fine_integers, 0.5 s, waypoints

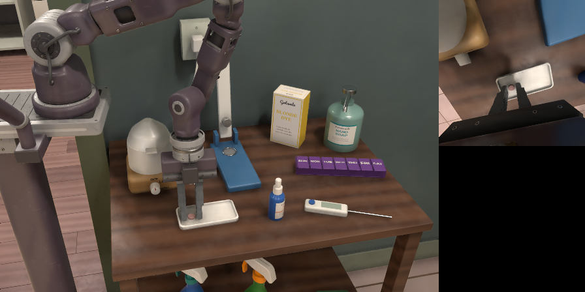R 348 -72 20, 1 -12 -99, 100 7 0, 22. Camera 360 -835 698, 5 83 -55, 100 -7 0
34783,-7238,2047,20793,22369,-1227,2199

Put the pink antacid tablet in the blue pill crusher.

34782,-7238,1948,20793,22359,-1228,1099
